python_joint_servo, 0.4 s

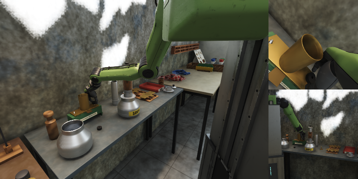R joints 10 29 72 -56 27, 499 -474 108, -13 -21 -97, 86 -51 0, 21, tips 16 21 125, 15 71 125, 6 44 68, -10 40 60. Torso joints 917. Base. Camera 170 320 480, 8 -94 -34, -100 -7 -2
arm.servo_j([0.182, 0.512, 1.253, -0.982, 0.477])
arm.gripper.move(0.021)
arm.move_thumb(0.016, 0.021, 0.125)
arm.move_index(0.015, 0.071, 0.125)
arm.move_middle(0.006, 0.044, 0.068)
arm.move_ring(-0.010, 0.040, 0.060)
torso.move(0.917)
base.move(0.000, 0.000, 0.000)

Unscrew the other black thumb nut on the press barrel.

arm.servo_j([0.186, 0.512, 1.242, -0.988, 0.554])
arm.move_thumb(0.015, 0.021, 0.125)
arm.move_index(0.015, 0.072, 0.125)
arm.move_middle(0.006, 0.044, 0.073)
arm.move_ring(-0.010, 0.041, 0.065)
